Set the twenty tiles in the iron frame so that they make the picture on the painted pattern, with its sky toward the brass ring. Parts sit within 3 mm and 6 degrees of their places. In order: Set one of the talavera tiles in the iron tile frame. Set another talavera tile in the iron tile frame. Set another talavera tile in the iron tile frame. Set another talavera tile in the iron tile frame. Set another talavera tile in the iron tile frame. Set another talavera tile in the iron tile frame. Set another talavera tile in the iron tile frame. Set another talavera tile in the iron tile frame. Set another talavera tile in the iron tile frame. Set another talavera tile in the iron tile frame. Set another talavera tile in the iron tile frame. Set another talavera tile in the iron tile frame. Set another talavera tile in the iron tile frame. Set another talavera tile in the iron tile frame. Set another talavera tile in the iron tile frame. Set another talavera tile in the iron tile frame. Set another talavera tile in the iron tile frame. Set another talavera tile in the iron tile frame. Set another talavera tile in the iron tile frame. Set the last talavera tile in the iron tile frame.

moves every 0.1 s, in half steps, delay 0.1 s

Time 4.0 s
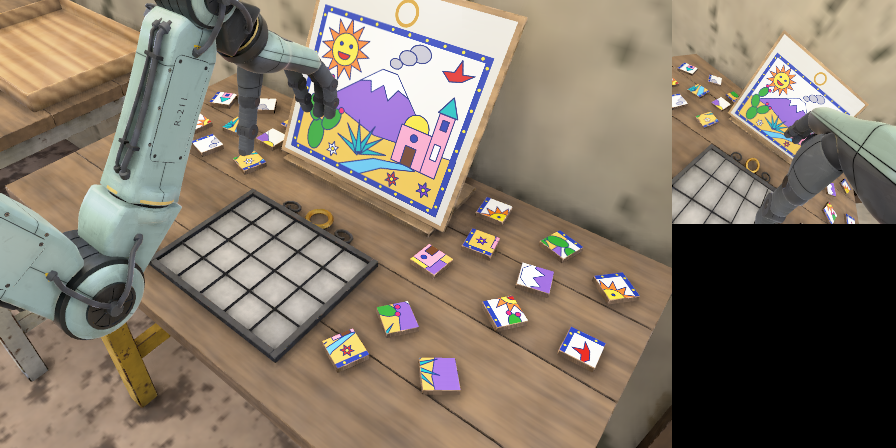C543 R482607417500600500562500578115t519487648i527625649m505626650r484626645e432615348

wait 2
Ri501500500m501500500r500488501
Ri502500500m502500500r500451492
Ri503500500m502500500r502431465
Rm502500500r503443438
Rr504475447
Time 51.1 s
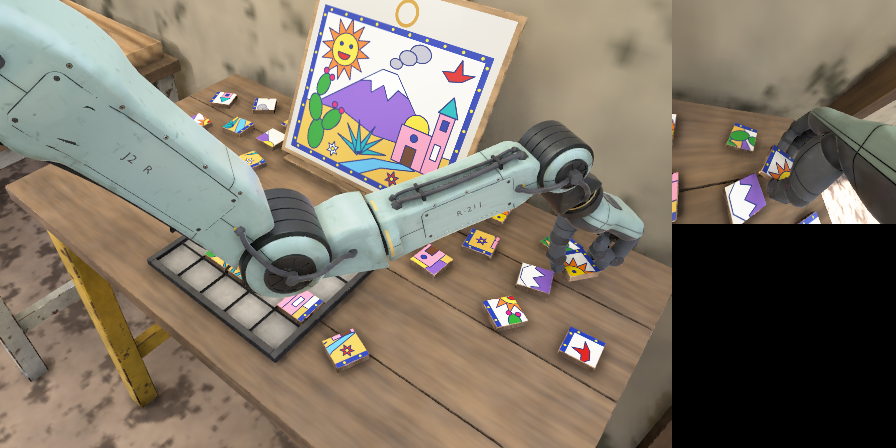C543 R594653394501600500597499524047t520522648i530589650m509589650r487550568e484610356

R394502522500486503500
R395502524500486503500
R395502524500486503500
R395502526500486503500
R393500528500486503500
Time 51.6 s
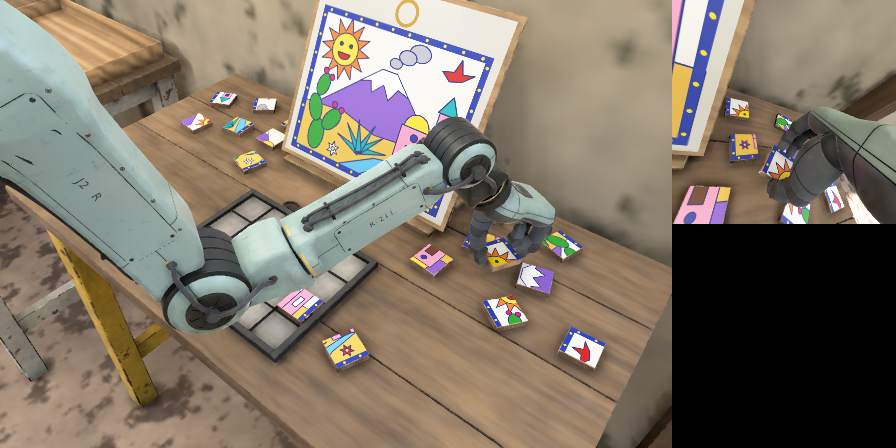C543 R565653400501600500593499536047t520522648i530589650m509589650r487551567e461620352

R395500529501486501500
R396502531500484503500
R396502531500484503500
R398502532500486503500
R398502535500486503500
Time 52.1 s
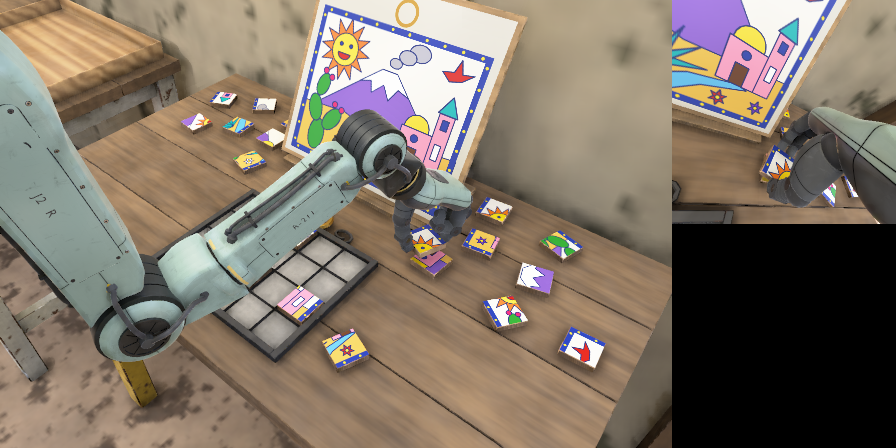C543 R536653408501600500588499548047t520522648i530589650m509589650r487551567e442625346

R397500538501486501500
R397500538501486501500
R397502538500486503500
R399502539500484503500
R402502542501484501500
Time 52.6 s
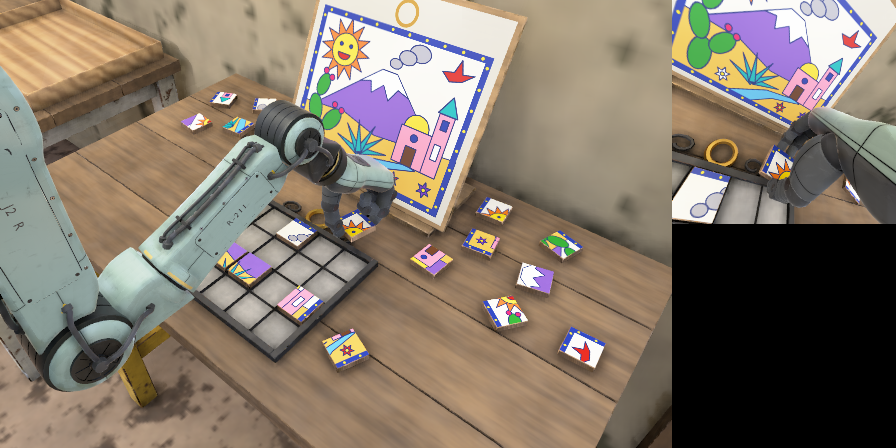C543 R508653417501600500581499559047t520522648i530589650m509589650r487551567e429625337

R400500543501486501500
R400500543500486503500
R400500546500486503500
R403502549500486503500
R407504548503486503500
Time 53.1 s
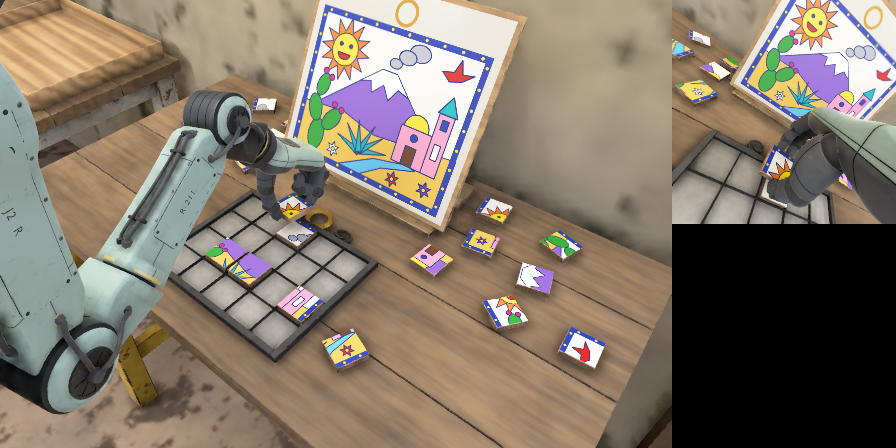C543 R480653429501600499572499569047t520522648i530589650m509589650r487551567e428625331

R424506540503488503500
R446510530500490503500
R471512522
R491514514500496503500
R503512506501498501500
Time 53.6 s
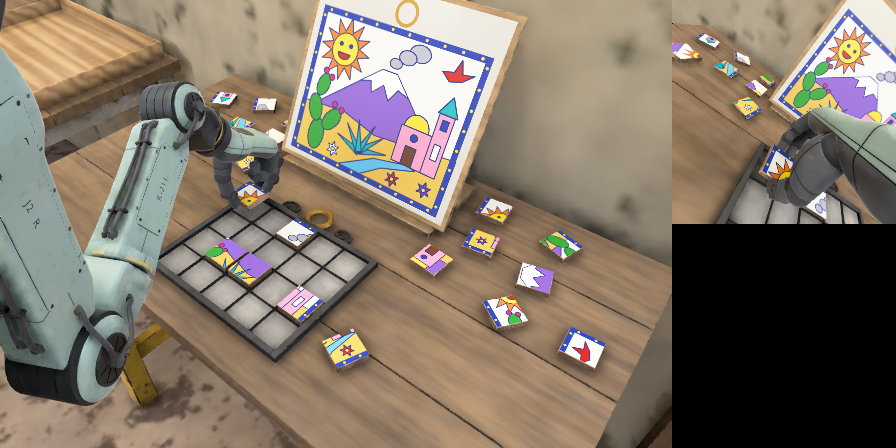C543 R463655439501600500565500576047t520522648i530589650m509589650r487551567e431625333

R506510503
R503506500
hold
R500500500
hold
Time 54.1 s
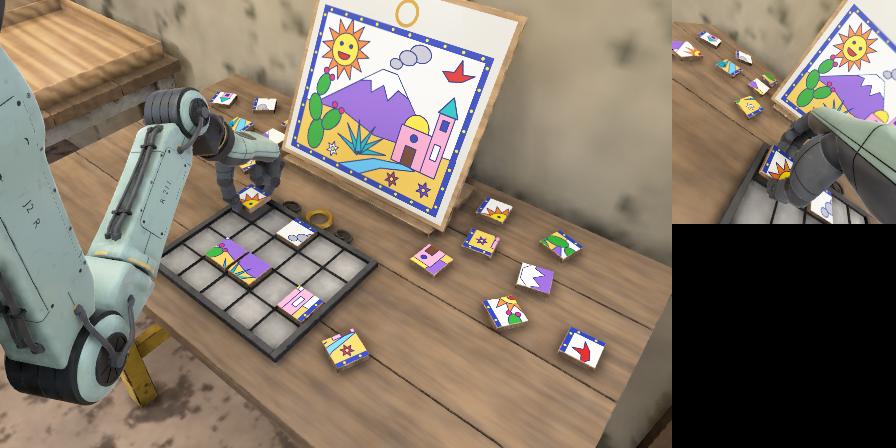C543 R463658439500600500565500576047t520522648i530589650m509589650r487551567e430625333

R500502500t500509499i500495499m500495499
R499508499500498500500t500503500i500498500m500498500
R499514499t500499500i500501500m500501500
R500512497500498500500
R500508497i500501500m500501500
R500504500t500499500i500501500m500501500
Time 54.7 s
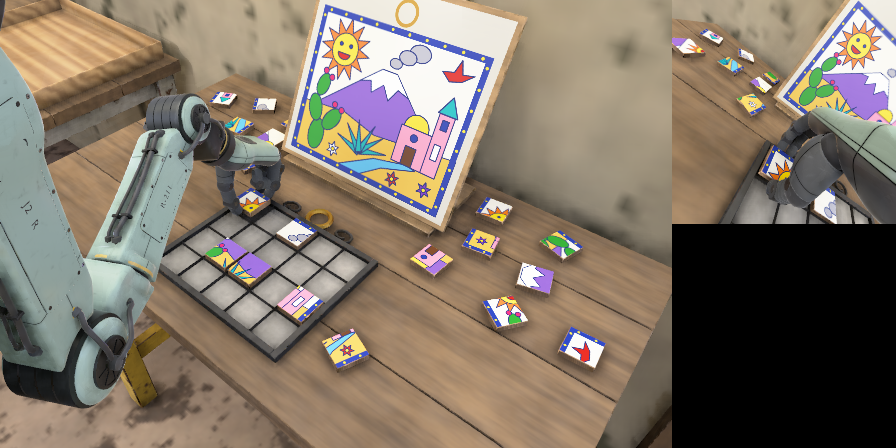C543 R463660439500600500564500577050t520520648i531590650m509590650r487551567e430625331

Rt500497500i500503500m500503500
R499488501t500494500i500507500m500507500r500498504
R497476503t500491500i500510500m500510500r500497507
R494474511t500491500i500510500m500510500r500497508
R488476522r500499507
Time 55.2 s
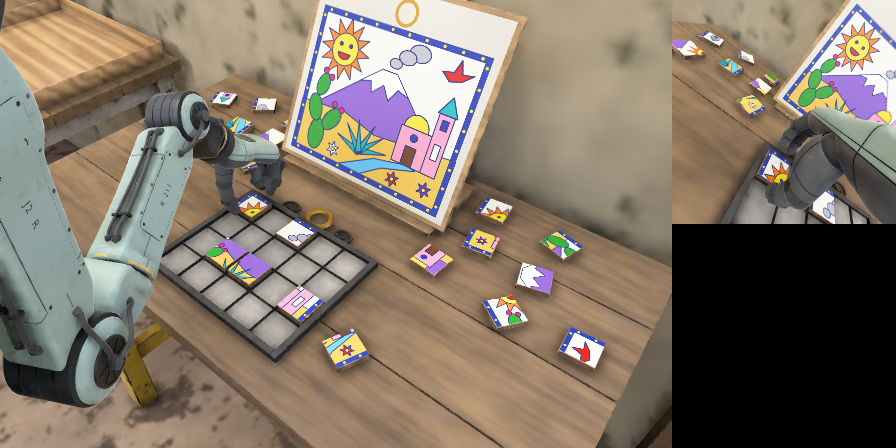C543 R463658439500600500564500577063t520515648i531597650m509597650r487549571e430625332

R478482538500502500500r500500505
R469488555500504500500
R458492571499504501500
R452498583499504501500r500500501
R450500587500504500500m499500500
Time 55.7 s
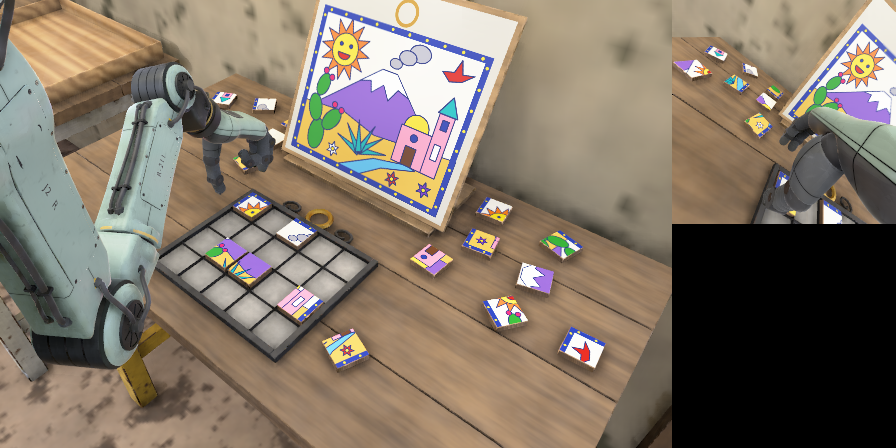C543 R456654452500600500566500576075t520509648i531603650m509604650r487548579e432625345

R450498587500504500500
R449498585501504501500
R449498585503504500500
R450500587
R450498587500504500500
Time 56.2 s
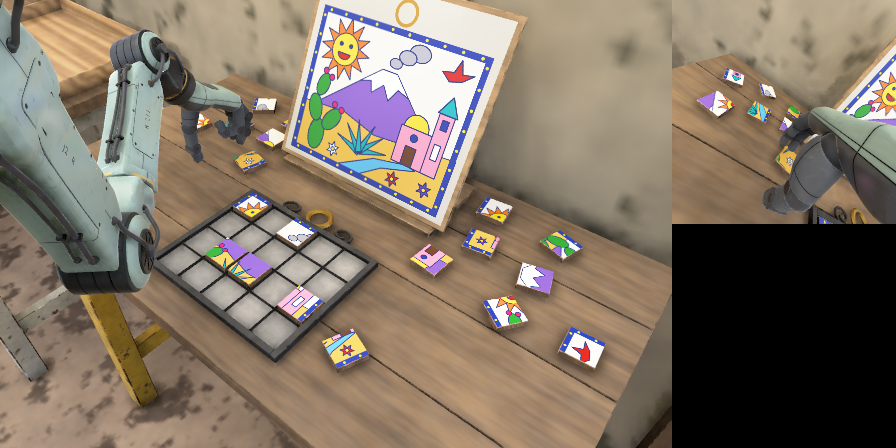C543 R442654476500600500569500573076t520509648i531603650m508604650r487548580e430621369

R449498585501504501500
R450500587503504500500
R452500585501504501500
R452500583501504501500
R463504569
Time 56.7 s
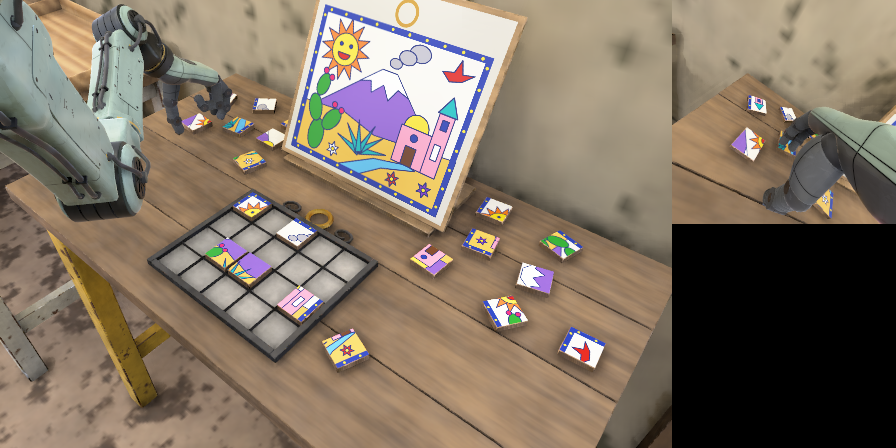C543 R428654500500600499572501570076t520509648i531603650m508604650r487548580e423611392

R475508552503502500500
R491512531
R503514514
R508514506
R507512502
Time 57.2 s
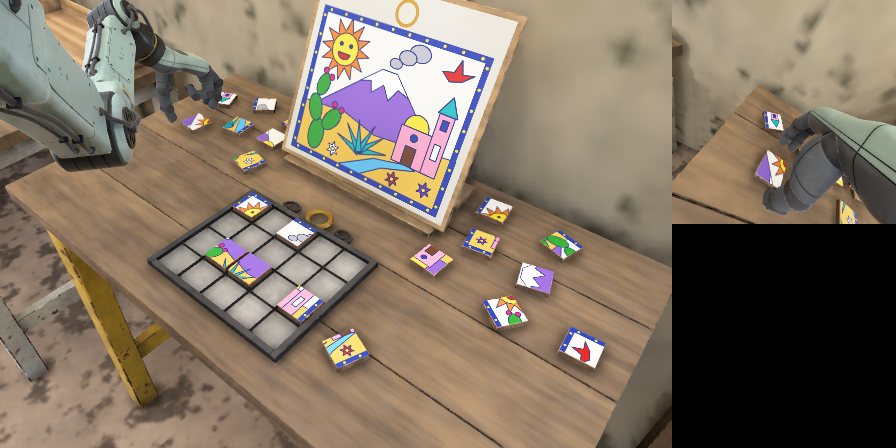C543 R422656513500600500573500568076t520509648i531603650m508604650r487548580e419602404

R506506500
hold
hold
hold
R500516500t500505500i500496500m500496500
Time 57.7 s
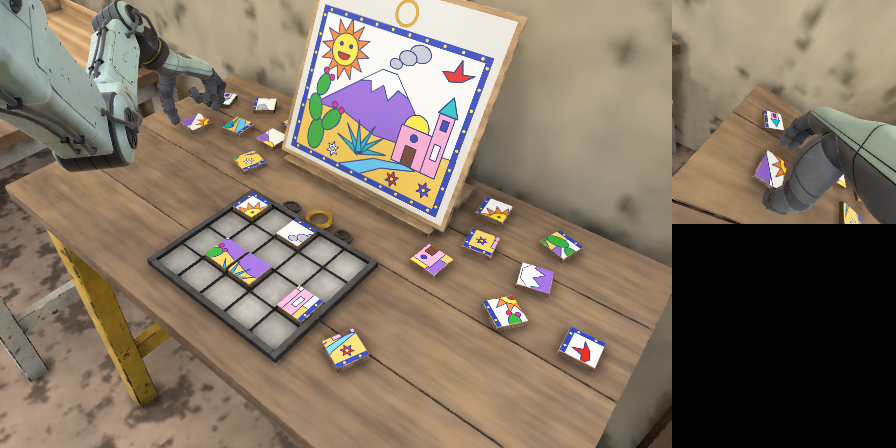C543 R423658513500600500573500568076t520509648i531603650m508604650r487548580e420602404

R500532500t500508500i500493500m500493500
R500532500t500511500i500490500m500490500
R500524500t500511500i500490500m500490499
R501514499t500510500i500490500m500489499
Rt500509500i500495500m500495500
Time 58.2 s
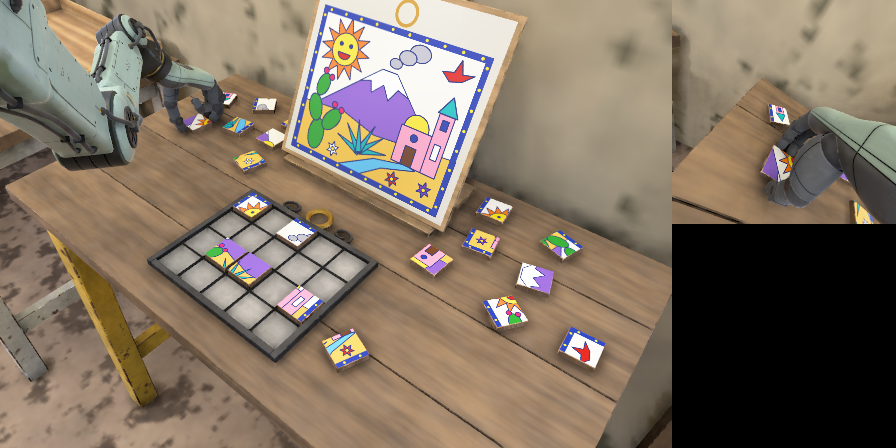C543 R423664513500600500573500568052t520521648i531591650m508591650r487548580e420602404

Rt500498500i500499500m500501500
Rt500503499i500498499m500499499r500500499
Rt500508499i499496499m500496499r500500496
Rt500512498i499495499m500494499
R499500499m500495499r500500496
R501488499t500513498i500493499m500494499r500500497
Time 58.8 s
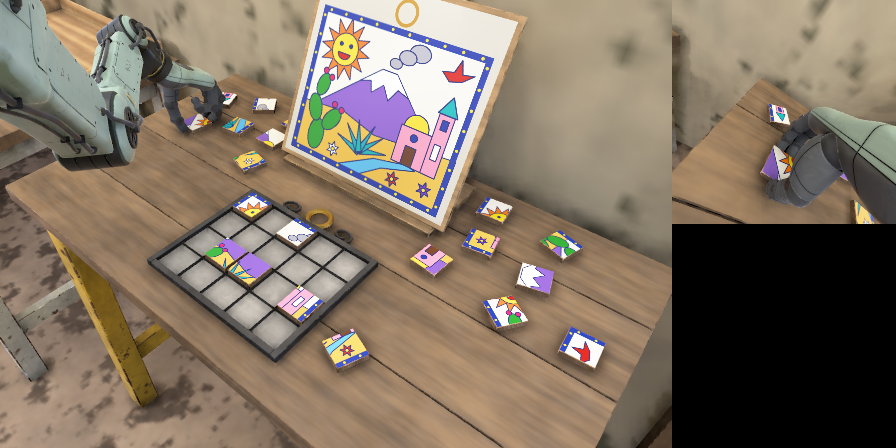C543 R423664513500600500573500568048t520522648i530589650m508589649r487548576e420602404

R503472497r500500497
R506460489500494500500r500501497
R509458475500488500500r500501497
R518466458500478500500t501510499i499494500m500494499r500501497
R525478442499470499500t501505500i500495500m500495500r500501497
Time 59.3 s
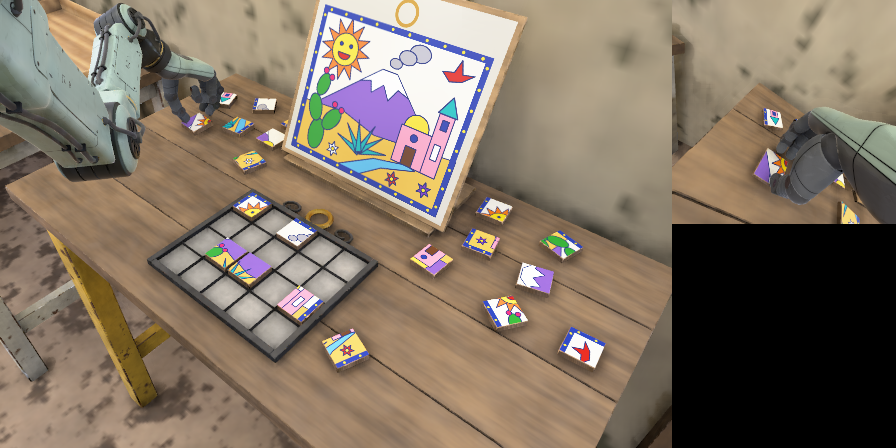C543 R424657510500600501570500572032t520533647i530583649m508584649r487549571e421605400

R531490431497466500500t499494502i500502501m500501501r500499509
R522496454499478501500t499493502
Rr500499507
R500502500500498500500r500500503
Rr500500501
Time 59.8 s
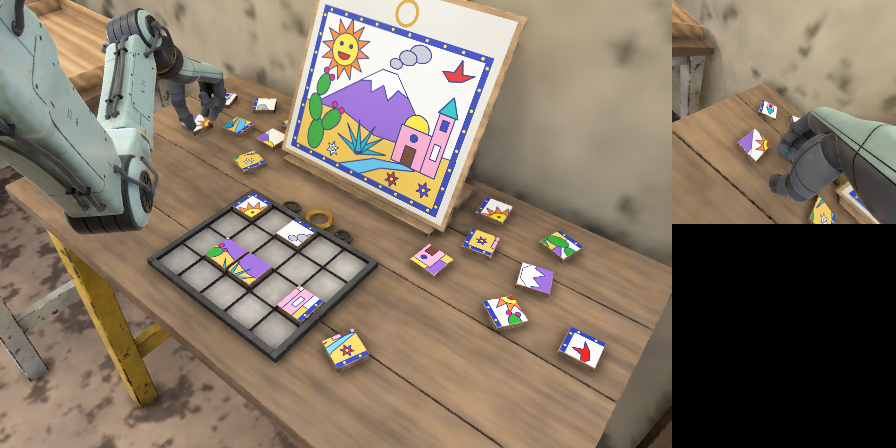C543 R430653498500600501553500585035t519530649i530583650m508583649r487548579e427614386

hold
hold
R496498507500504500500t500497500i500502500m500503500
R487500518500510500500t500494500i500506500m500506500
R480500528500514500500t500491500i500509500m500509500
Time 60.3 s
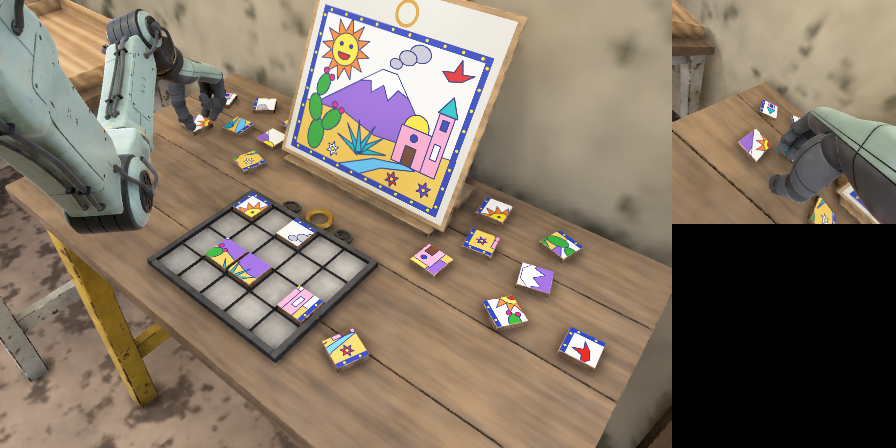C543 R430654499500600500554500584037t519528649i530584650m508584649r487548580e427614387

R475500535500518500500t500490500i500510500m500510500
R477502536500518500500t500489500i500510500m500510500
R478502535500518500500t501489500i500510500m500510500
R482506531500516500500i500508500m500507500
R488508525500512500500
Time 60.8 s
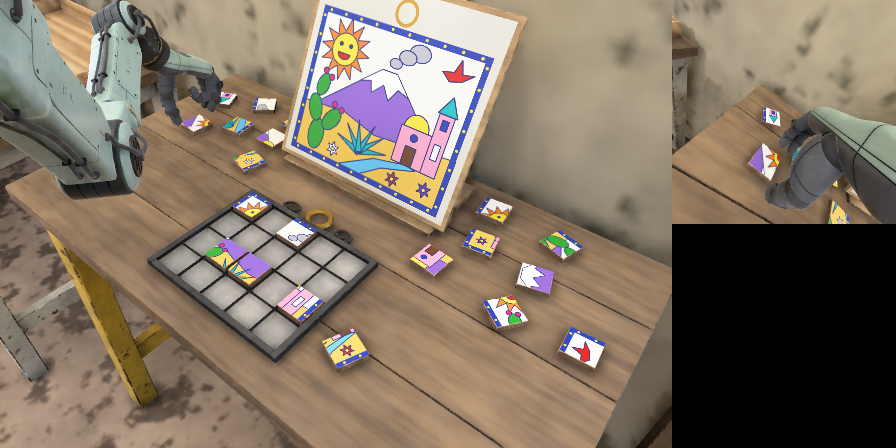C543 R424654508500600500567500575067t519513649i530599650m508599650r487548580e422607398

R497510514500508500500t500498500
R503510509
R506510503
R507508502
hold
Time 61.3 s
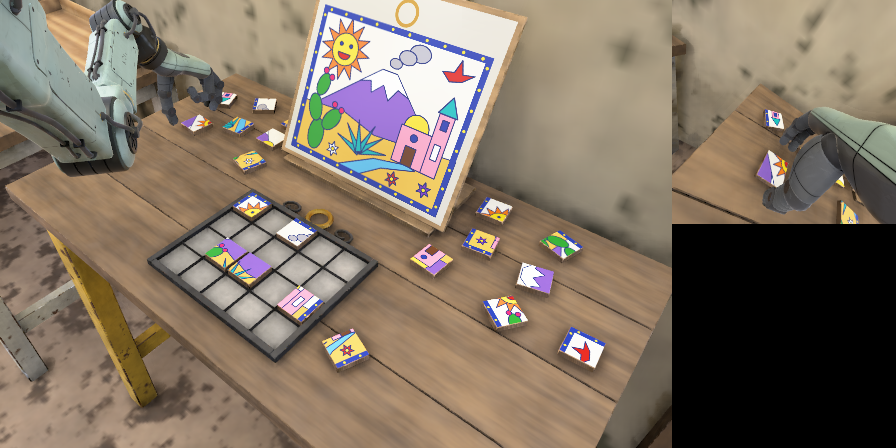C543 R423657512500600500571500570076t520508649i530604650m508603650r487548580e420603403

hold
hold
R501516499t500503500i500496500m500497500
R504530499t500507500i500493500m500493500
R504532499t500510500i500490500m500490500
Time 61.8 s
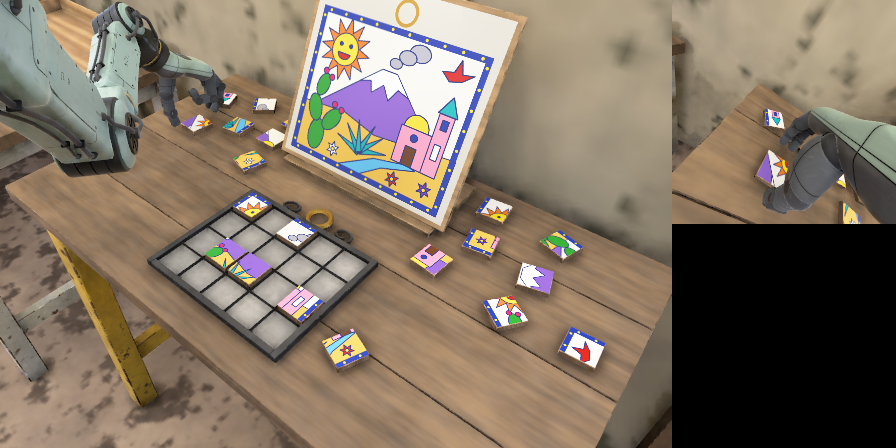C543 R423659512500600500571500570075t520509649i530603650m508603650r487548580e420603403

R503524500t500511500i500490500m500489500
R500514500t500510500i500490500m500489500
Rt500510500i500494500m500495500
Rt500498500i500495500m500501500
Rt500501499i500499499m500498499
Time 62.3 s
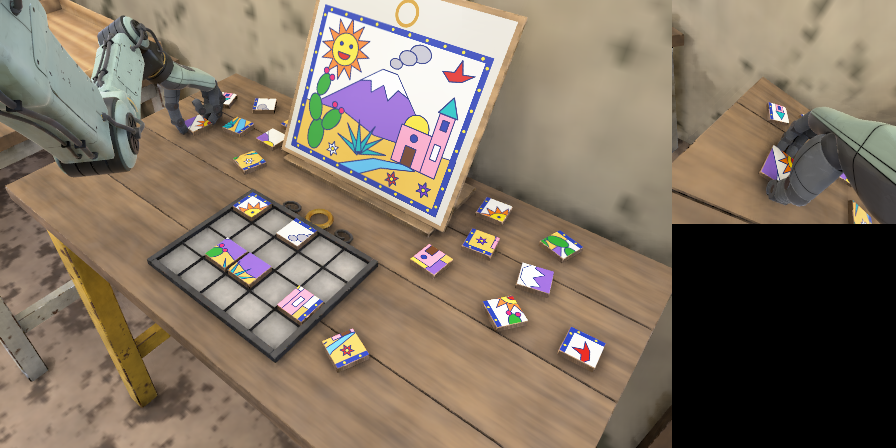C543 R424664512500600500571500570049t519521649i530589650m508589650r487548580e421603403

Rt501506499i500497499m500495499r500501498
Rt501513498i500495499m500493499r500500496
R500500497t501514498m500495499
R501488499t501514498i499494500m500494499r500500496
R503472497r500500497
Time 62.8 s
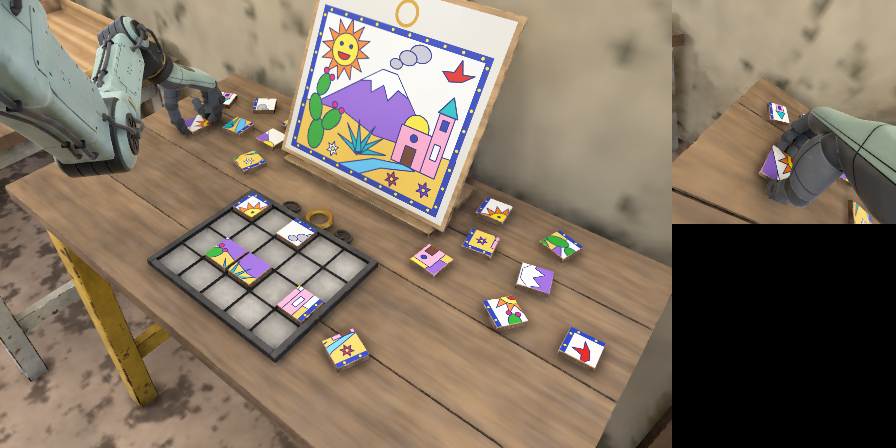C543 R424664512500600500571500570047t520521648i531588650m508588650r487548576e421603403

R506460489500494500500m500493498r500500497
R509460475500488500500i500493499r500501497
R518466458500480500500
R527474441500470500500r500501497
R535488424500462500500
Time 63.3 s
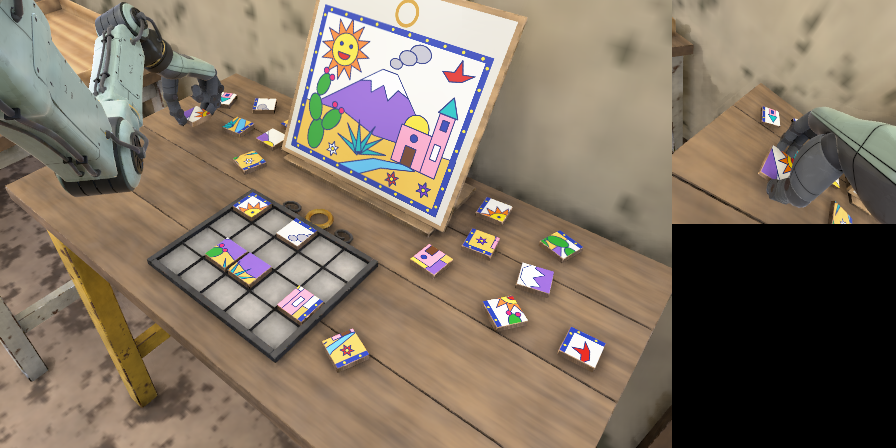C543 R426655506500600500564500576047t520521648i531588650m508588650r487549571e423609396

R540496414500458500500r500501497
R541500407499454501500
R543502403497450500500
R546502400499448499500r500501499
R546502400499450501500
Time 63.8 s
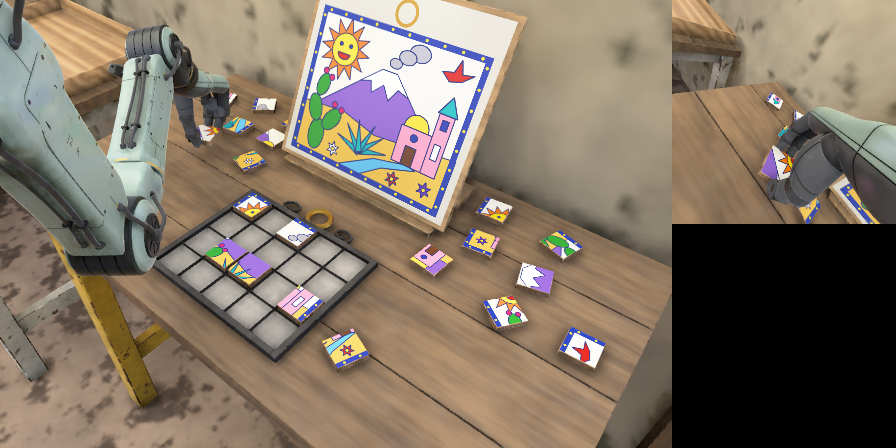C543 R436653483500600500528500596047t520521648i531588650m508588650r487551568e432621370

R546500400499450501500
R544500402499450501500
R544502402499450501500
R546502400497450500500
R546502400497448500500
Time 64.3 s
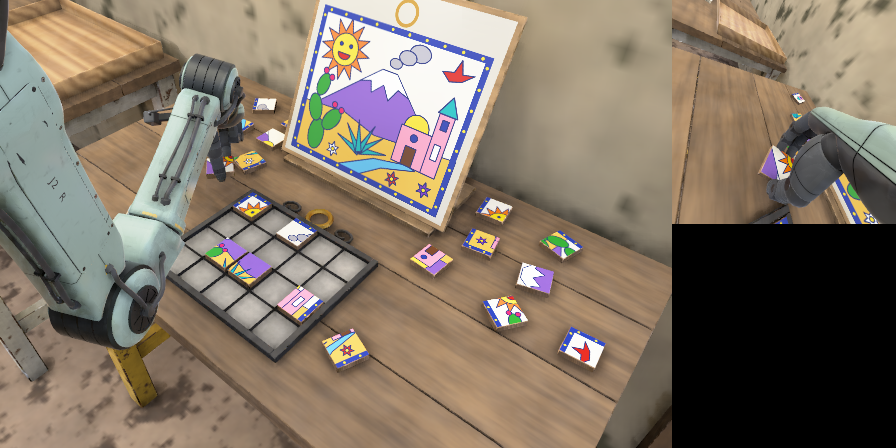C543 R448653455500600501480499598047t520521648i531588650m508588650r487551567e435625349

R544502402497448500500
R546502403497450500500
R546504403496450501500
R538506416496456501500
R529508438497466500500
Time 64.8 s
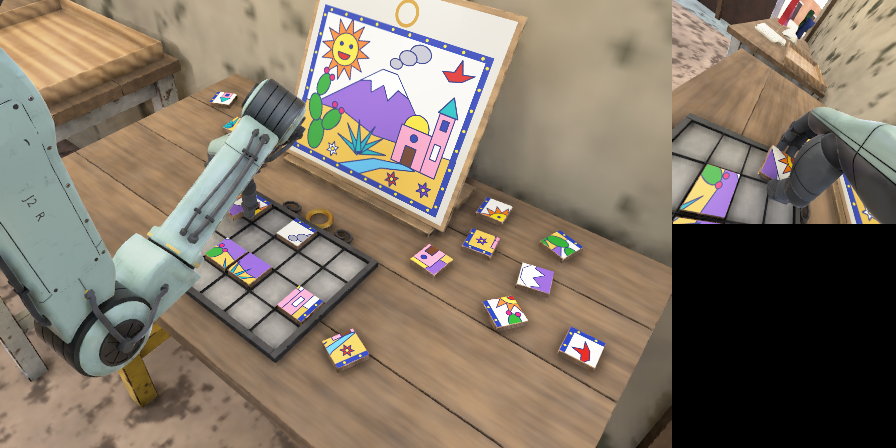C543 R461654428500600502437499577047t520521648i531588650m508588650r487551567e434625343

R518512464496478499500
R509516486494488500500
R503516500
R501512504
R500508506
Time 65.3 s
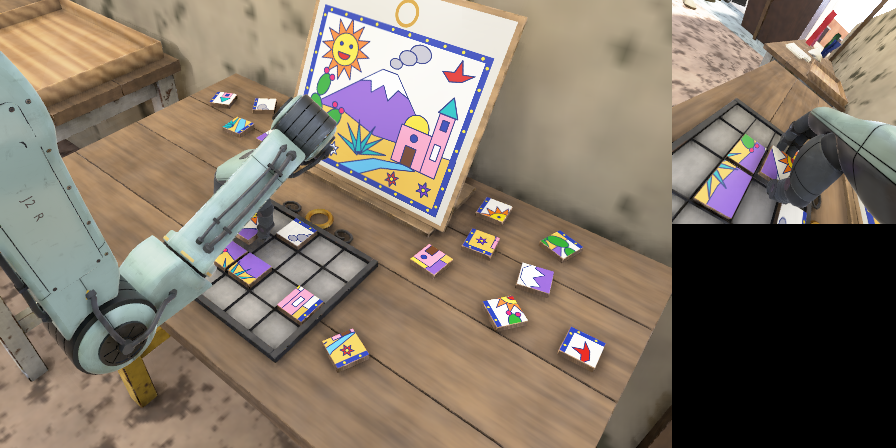C543 R465657419500600500423499564047t520521648i531588650m508588650r487551567e435625344

R500502503
hold
hold
R499512501t501512499i499494499
R500524503501502499500t501505499i500497499m500497499
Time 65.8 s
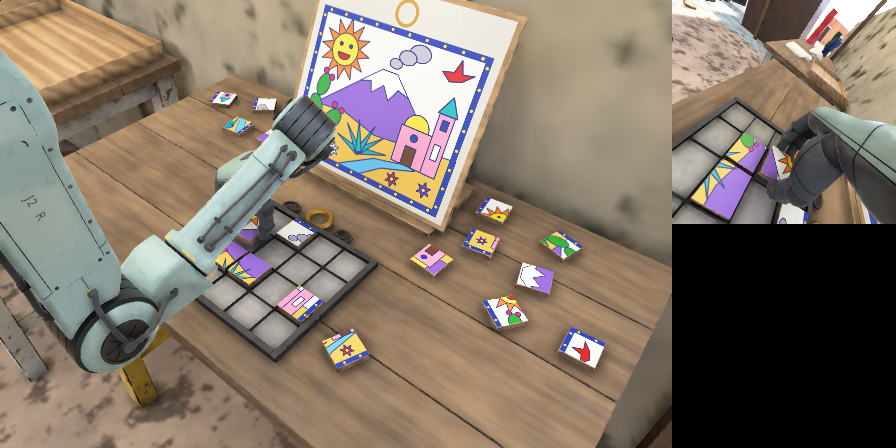C543 R465658420500600500423500564047t520521648i531588650m508588650r487551567e436625344

R500522503t500500499i500501500m500501500
R500510500500502500500t500499500
R499504499i500501500m500501500
R500498500i500501500m500501500
R500486500t500499500i500502500m500502500
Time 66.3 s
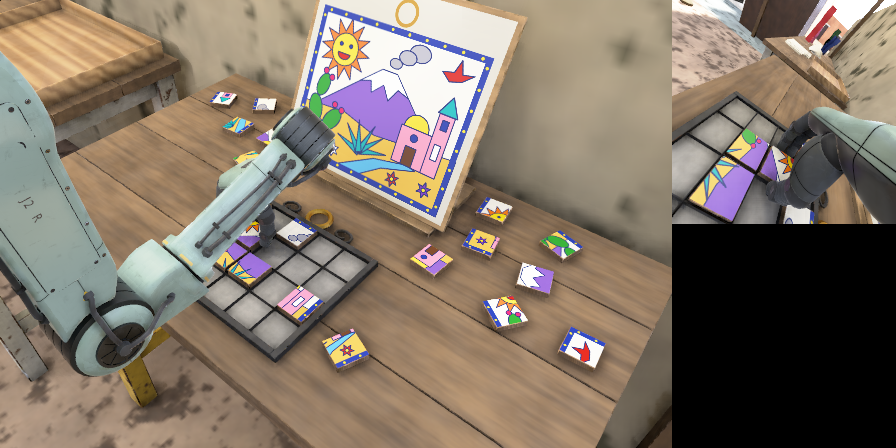C543 R465662420500600500424500566051t520519649i531589650m508589650r487551567e434625343

R503472497t500495500i500506500m500506500r500499502
R513470493500506500500t500492500i500510500m500509500r500498506
R523474489500510500500t500490500i500511500m500511500r500497508
R541480482500516500500i500508500m500508500r500498508
R563484473500526500500t500497500r500499506
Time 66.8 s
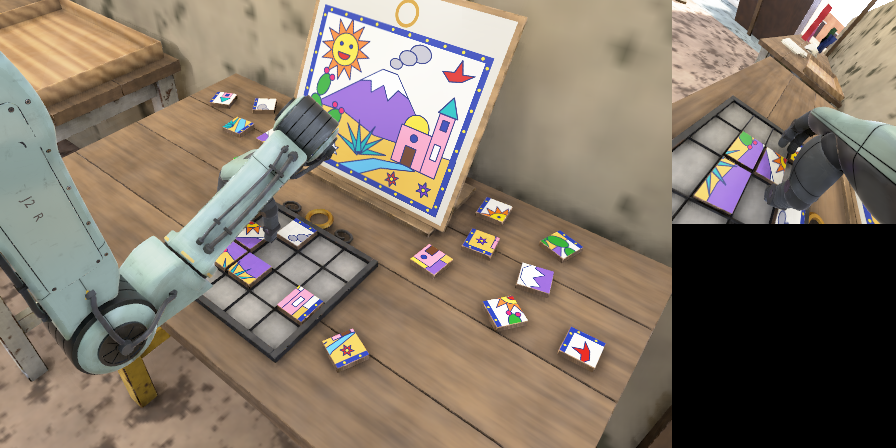C543 R467656419500600500427500568068t520512649i531599650m509599650r487549573e435625344

R581490466500534500500r500500504
R593498464499538499500
R600502465497540500500
R602502468499540499500
R604500472499542499500
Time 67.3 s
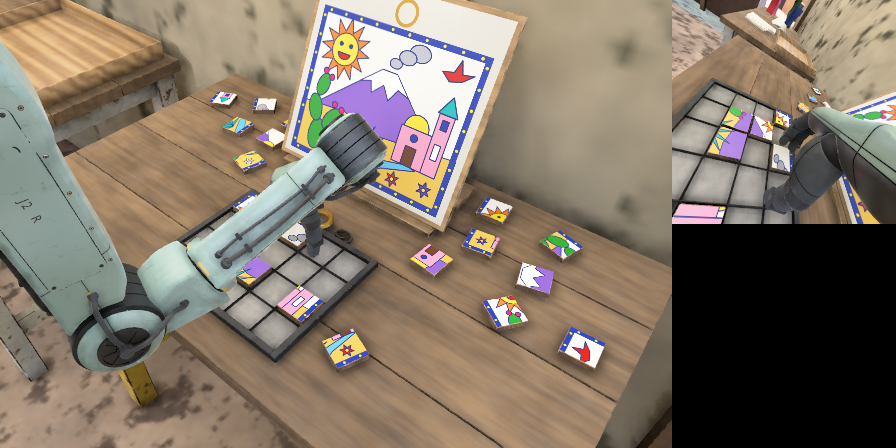C543 R490654410499600501452499588075t519509649i531603650m509603650r487548579e439625344

R604500475499542499500
R605500479499542499500
R606500484497544497500
R608500488497544497500
R608500494500544497500
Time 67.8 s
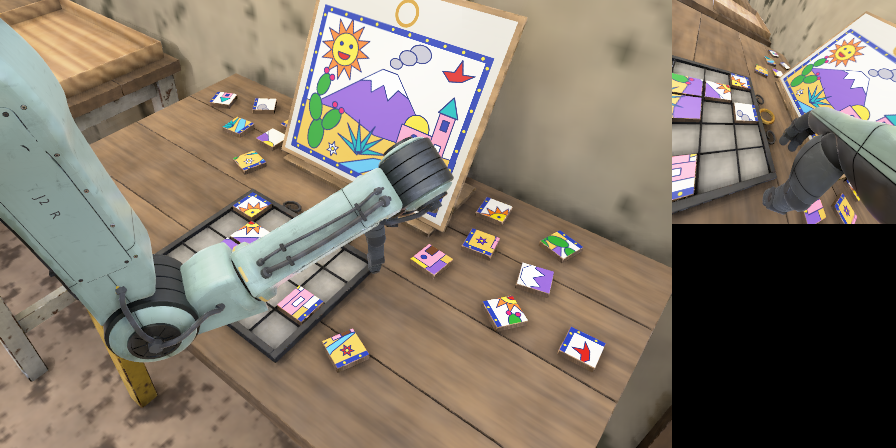C543 R519654403499600500491500600075t519509649i531603650m509603650r487548579e450623347

R609500498500544497500
R607500502500542497500
R607500505500544497500
R606500509500544497500
R606498515499542496500
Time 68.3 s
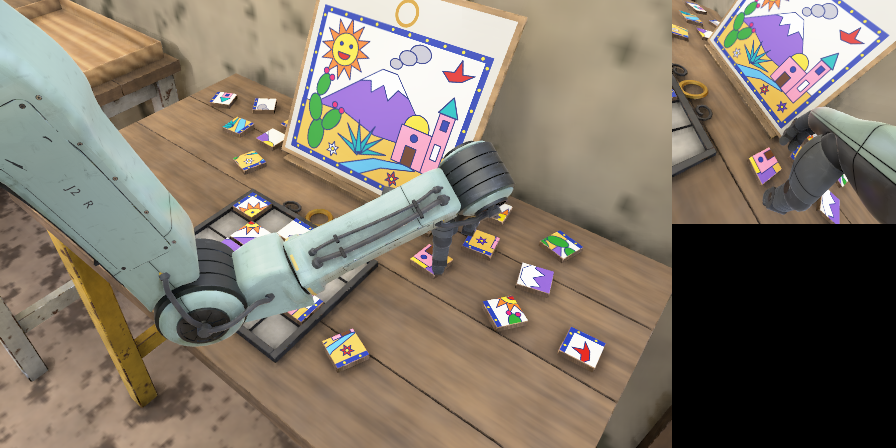C543 R548654403499600500532500595075t519509649i531603650m509603650r487548579e465619349

R606498520499542496500
R606500523500542497500
R606500526500542497500
R603500532500542497500
R600500534499540496500
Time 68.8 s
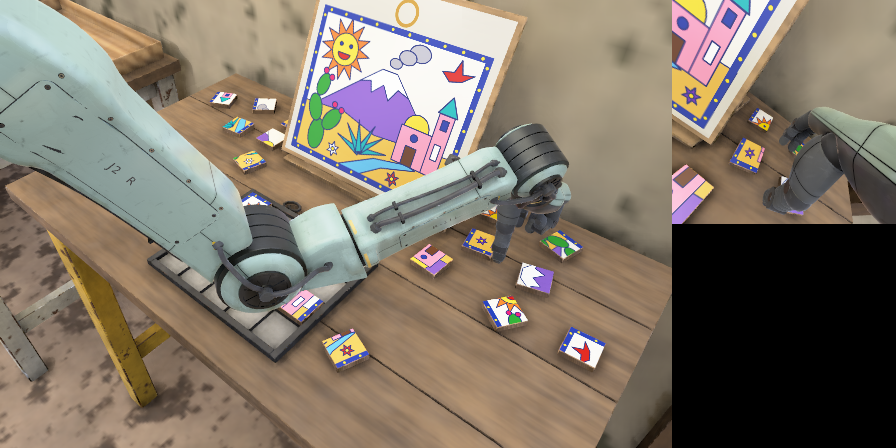C543 R577654407498600500566501575075t519509649i531603650m509603650r487548579e481611356

R584504530499532496500
R566506525501524496500
R544512516501516496500
R524514508499508496500
R511514503
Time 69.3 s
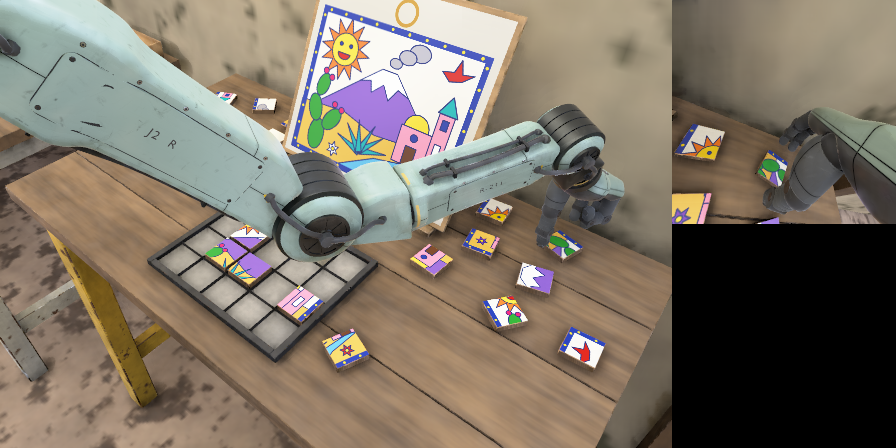C543 R598655414499600501584501554075t520509649i531603650m509603650r487548579e496600364

R507512504
hold
hold
R500500500
hold
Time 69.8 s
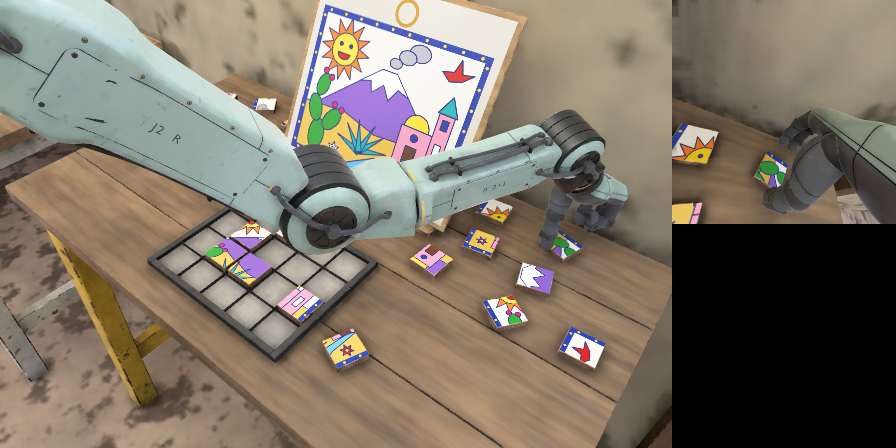C543 R600658415500600500585500553075t520509649i531603650m509603650r487548579e497598364

R500502500t500502500i500499500m500498500
R500516500t500506500i500496500m500495500
R500528500t500509500i500492500m500492500
R500530500t500511500i500490500m500490500
R499524499t500511500i500489500m500489500
R499514499t500510500i500490500m500489500
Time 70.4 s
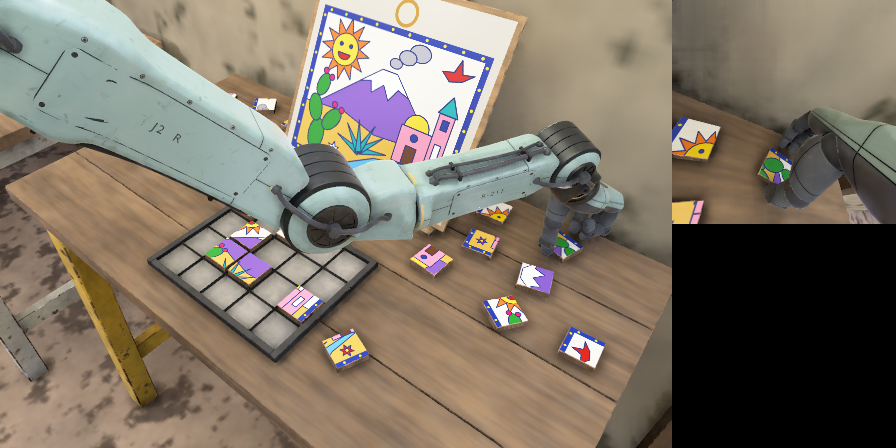C543 R601663414500600500584500553058t520518649i531595650m509595650r487548579e497598364

Rt500497500i500494500m500499500
Rt500501499i499498499m500499499
R499504501t500507499i499497499m499497499r500501498
Rt501514498i499496499m499495498r500500496
hold
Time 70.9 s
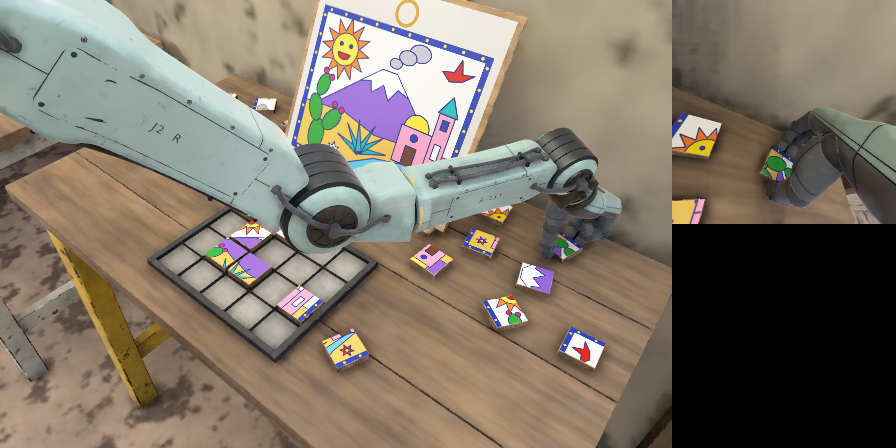C543 R600664414500600500585500553049t519520648i531588650m508589650r487548579e497598364

R500500500t501514498i500494499m500494498r500500497
R500488500m500493499r500500497
R497472500500498500500t501513498r500500497
R487460496500496500500r500501497
R476458490500492500500r500501497
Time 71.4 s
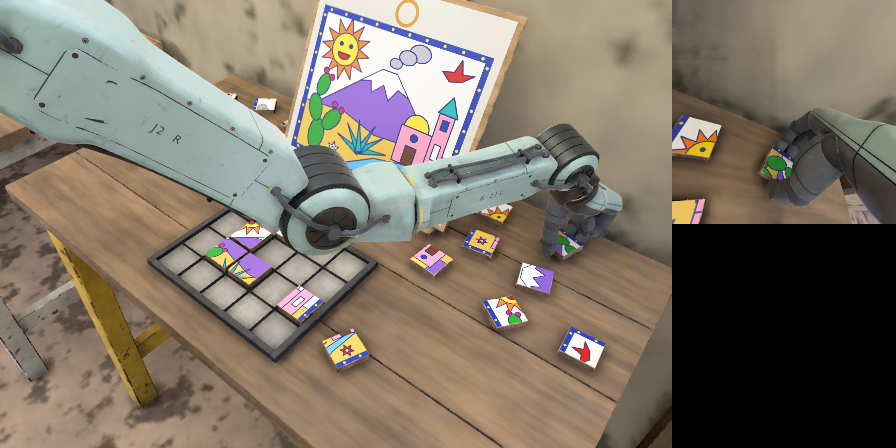C543 R600662414500600500584500554047t519522648i531588650m508588650r487548573e496599364

R456464484501484501500
R438474479501478501500r500501497
R418488473500472500500
R404496473499468501500
R399502473500464503500r500502499
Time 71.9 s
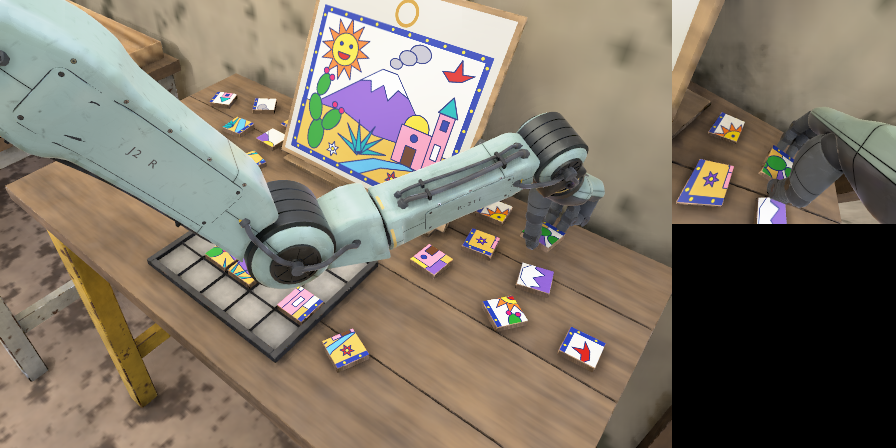C543 R586653410501600500574499567047t519522648i531588650m508588650r487550569e485608358

R397502474500464503500
R397502477500464503500
R396502481500464503500
R394500483499462504500
R394500485499462504500
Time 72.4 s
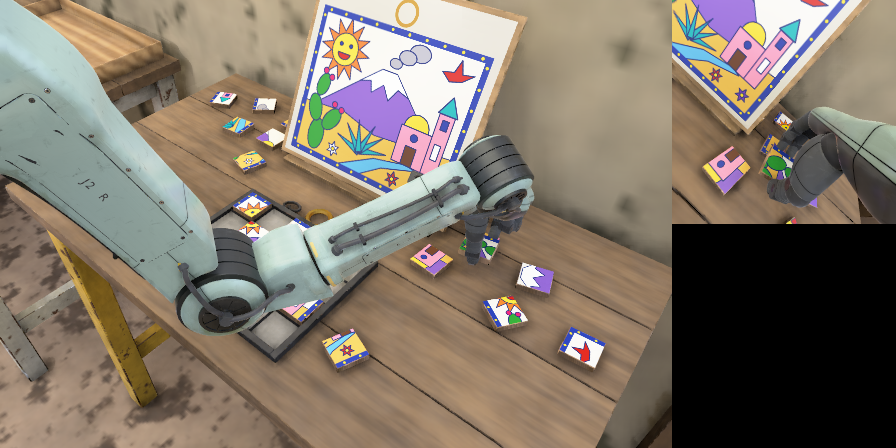C543 R558653403502600501548499588047t519522648i531588650m508588650r487552568e467619350

R396502490500464503500
R395502492500464503500
R395500495500462503500
R395500498500462503500
R392502501500462503500
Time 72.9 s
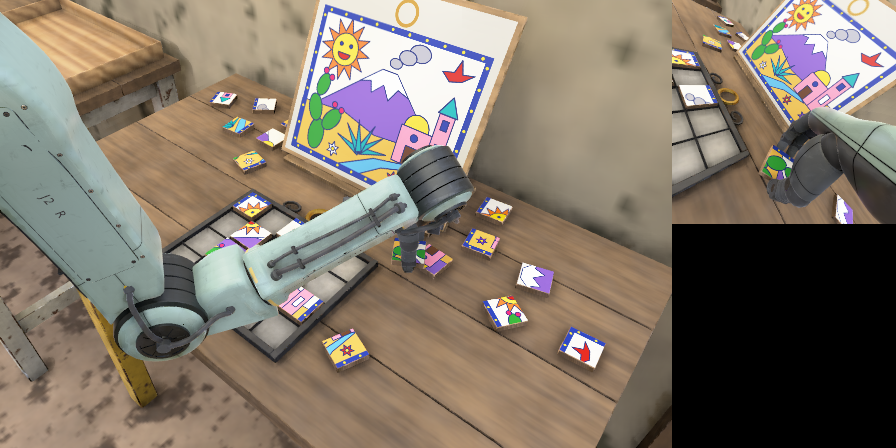C543 R529653400501600501515499599047t519522648i531588650m508588650r487552568e451623346

R392502504500462503500
R394500508499462501500
R395500512499462501500
R395502515500464503500
R394502516500464503500
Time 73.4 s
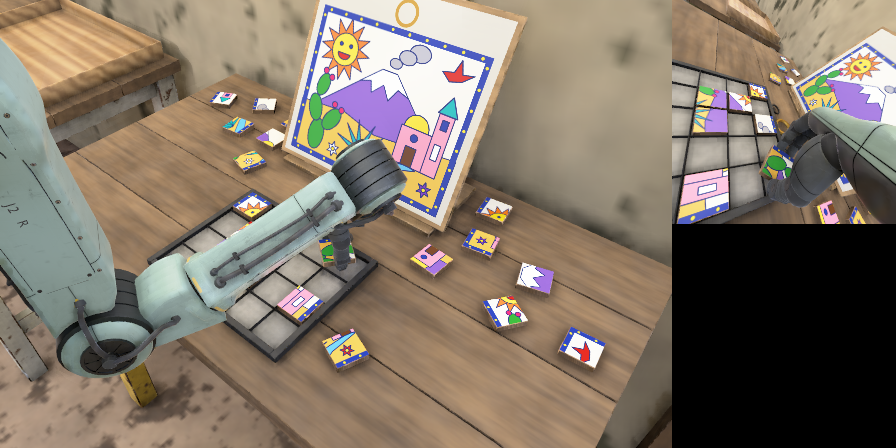C543 R500653402502600500480500598047t519522648i531588650m508588650r487552568e436625342

R396500519500464503500
R396500522500464503500
R396500525500464503500
R398500529500464503500
R398502532501464504500
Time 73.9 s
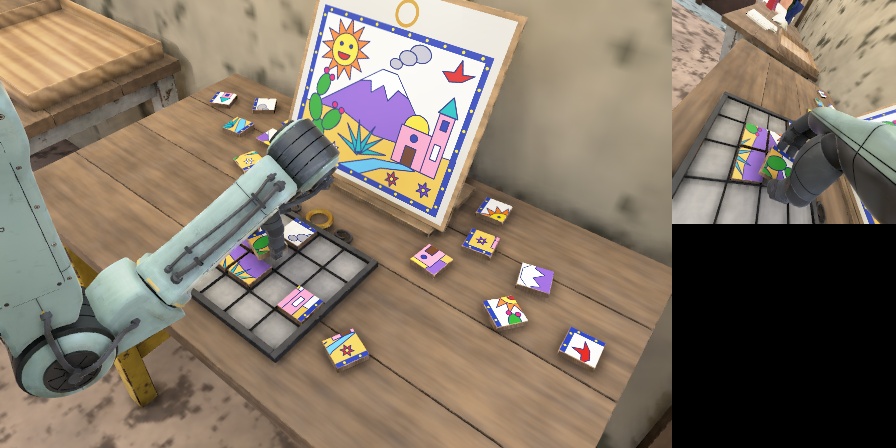C543 R471654407501600500448501586047t519522648i531588650m508588650r487552568e426625336

R402502534503464503500
R417504530501470501500
R439508526500480503500
R461512521501488504500
R480514517503494503500
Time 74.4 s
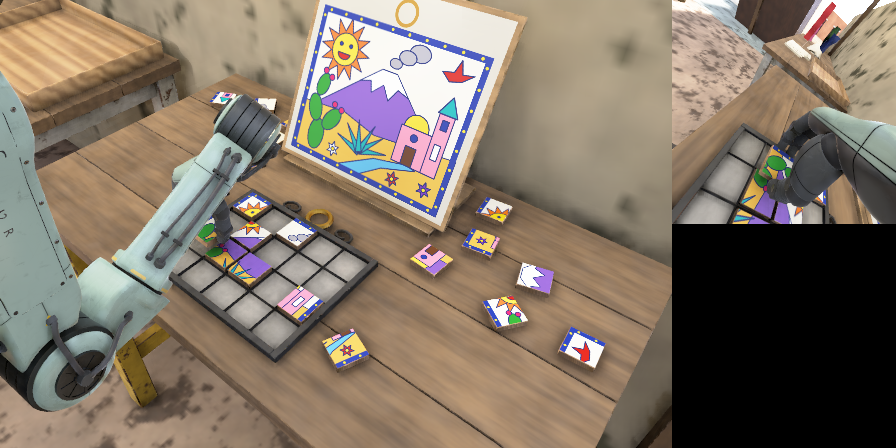C543 R448655415502600499426502568047t519522648i531588650m508588650r487552568e426625332

R491514511
R497512508
hold
hold
R500500500
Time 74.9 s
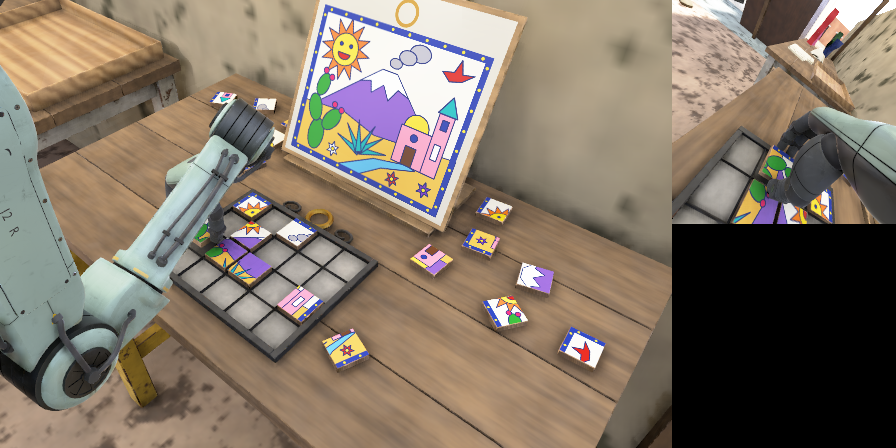C543 R445658418500600500424500566047t519522648i531588650m508588650r487552568e427625333

hold
R500502500t501509499i499495500m500495499
R500506500500498500500t500503500i500498500m500498500
R500508497500496500500t500499500i500501500m500501500
R500508497
R501506499i500501500m500501500
